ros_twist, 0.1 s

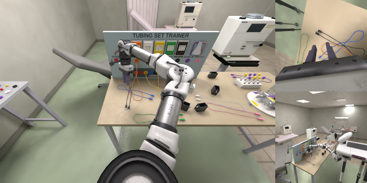R 773 76 191, -28 2 -96, 79 56 -22, 32. Base. Head 0 45. Camera 251 0 624, 71 0 -71, 0 -100 0

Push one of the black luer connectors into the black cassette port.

twist: {linear: {x: -0.058, y: 0.018, z: -0.089}, angular: {x: 0.38, y: 0.49, z: 0.98}}
gripper: {position: 0.032}
cmd_vel: {linear: {x: 0.000, y: 0.000}, angular: {z: 0.00}}
head: {pan: 0.00, tilt: 0.00}
